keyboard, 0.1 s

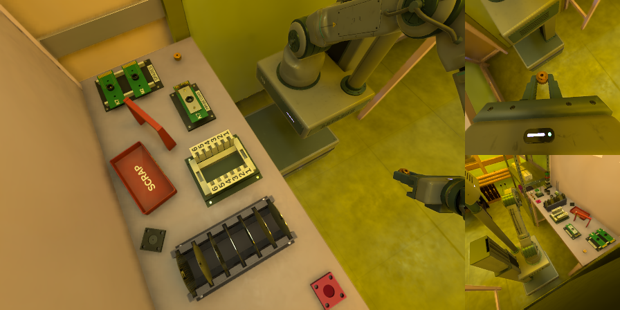R 407 538 155, -7 84 54, 100 8 0, 22. Base. Camera 1440, -3 93 37, 100 4 0

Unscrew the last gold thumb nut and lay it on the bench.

> r8 x22
